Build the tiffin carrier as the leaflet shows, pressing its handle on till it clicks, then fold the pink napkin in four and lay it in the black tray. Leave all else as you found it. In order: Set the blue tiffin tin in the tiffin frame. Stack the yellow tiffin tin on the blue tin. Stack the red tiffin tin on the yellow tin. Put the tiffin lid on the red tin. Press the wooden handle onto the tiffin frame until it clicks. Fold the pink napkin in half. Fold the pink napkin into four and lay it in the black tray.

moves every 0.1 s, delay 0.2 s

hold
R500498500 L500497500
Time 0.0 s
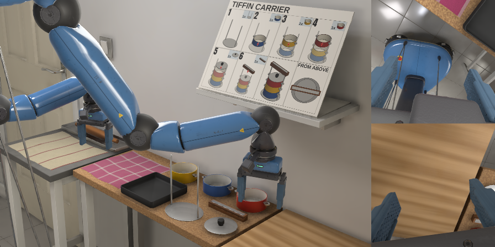C520 R555674564500600500407500538094e476625570 L427678675500600500593500462094e360631634

R500493500e500493500 L500493500e500493500
R500490500e500489500 L500490500e500489500
R499492500e499492500 L499493500e500491500
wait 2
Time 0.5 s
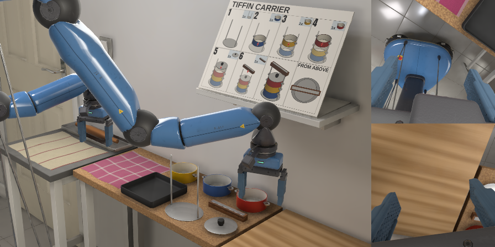C520 R556671564500600500407500538094e476622570 L427675675500600500593500462094e360628634

hold
hold
R494500504500497500500 L494500503500503500460
R486501509500493500500 L485500507500507500460
R475501517500487500500 L473502512500513500460
R465501523500482500500 L465503517500519500500
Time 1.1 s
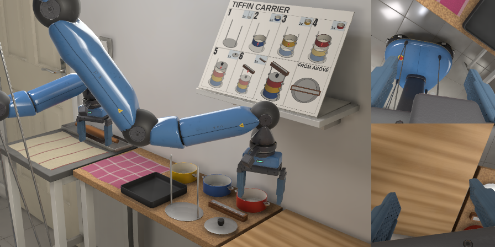C520 R555670565500600500407500537094e475622570 L427675675500600500592500461094e359628634

R464501524500480500500 L466502516500519500500
R469501521500480500500 L472502513500516500500
R475502516500483500500 L477502511500516500500
R479503513500484501500 L480501510500517501460
R477502516500480501500 L479502510501518501468
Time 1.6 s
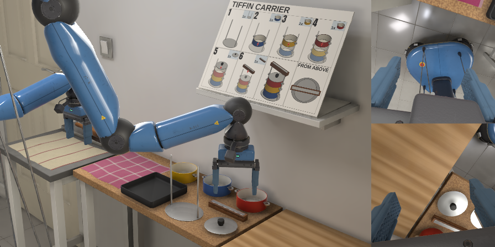C520 R538671576501600500400501504094e460630574 L410676683501600500576499434078e350631633

R472502520501475500500 L476502512501520500500
R466502523501471500500 L470502514500525500500
R464501523500470500500 L465502517500529500500
R468501521500473500500 L464503517500530500500
R474502518500478501500 L466503516500530501500
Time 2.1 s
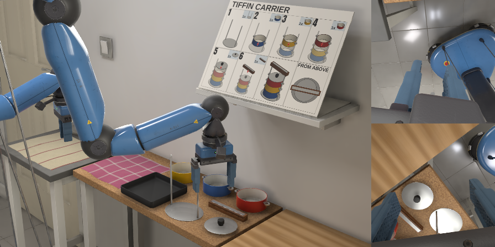C520 R523673586500600500408500461094e446634576 L397677690500600500544500410032e343633632

R479502514500483501500 L472501514501526501500
R482502512500485500500 L478501511500520500500
R478501515500484500500 L481501509500516500500
R471501520501482501500 L481501509500514501500
R464502524501483501500 L477502511500515501500
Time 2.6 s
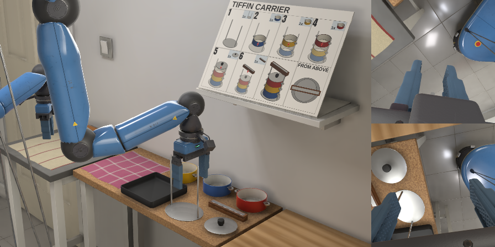C520 R508673596500600500431500427094e434636575 L379678698501600500495500400032e338634631

R463502525500485500500 L473502514501516500500
R471501519500489500500 L466502517501516500500
R482501512500494500500 L463502518500515500500
R493501505 L471502514500511500500
R499500501 L482501509500507501500
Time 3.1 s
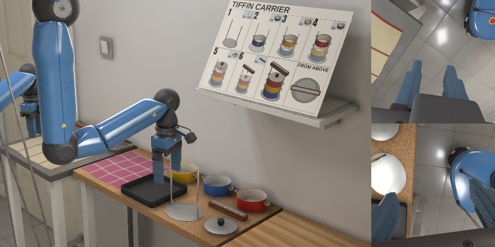C520 R492674607500600499455500411094e423636571 L367679704500600500468500405032e335634632

R501500500501500501500 L492500504
L498500501501501500500
hold
hold
hold
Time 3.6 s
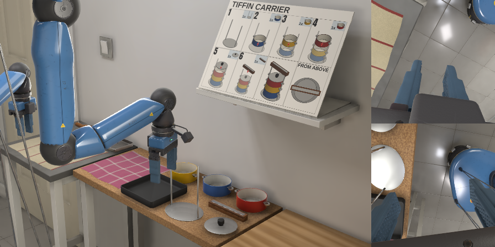C520 R489674609500600500458500409094e422636570 L356680710500600499454499411032e333634634

B503500497
B509501491
B515501486
B520501480
B525501475
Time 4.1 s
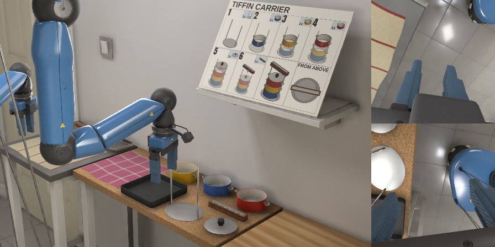C520 R490674609500600500457500410094e423636571 L358680711500600501453501412032e334634636

B529502471
L501500501 B532502468
B534502465
B536501464
B537501463
